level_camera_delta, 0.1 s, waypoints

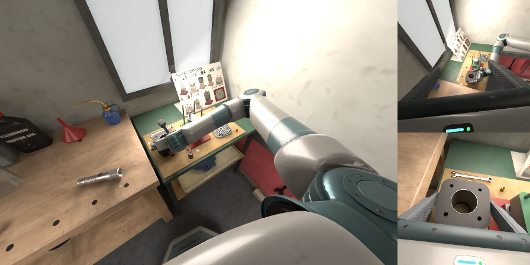R -186 564 469, -41 70 59, 83 0 56, 127. L -363 -6 230, 45 52 72, 85 1 -53, 128. Base. Head -24 47. Camera 644, 0 73 68, 100 0 0

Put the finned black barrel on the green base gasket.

R498505503500500499500 L500500500500500500500 B500500500
